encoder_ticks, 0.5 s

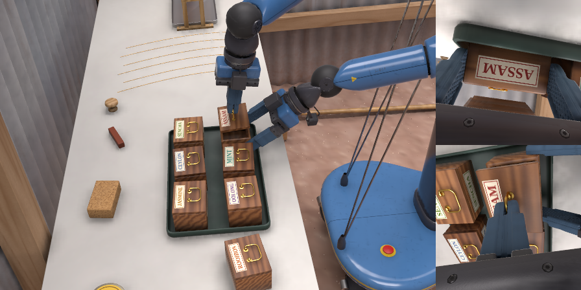R joints -42 41 45 -6 -79 -48, 547 171 122, 15 0 -99, -99 -1 -15, 2. L joints -10 -13 87 -24 -22 29, 510 172 39, 82 0 -58, -1 100 0, 89. Torso joints 787. Camera 599 1206 923, -1 -75 -66, -100 7 -6
1573,2514,2562,1983,1145,1502,2,1930,1901,3041,1774,1799,2374,89,787

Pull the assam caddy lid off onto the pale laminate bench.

1640,2397,2768,2002,1049,1426,0,1931,1902,3042,1776,1799,2372,94,787
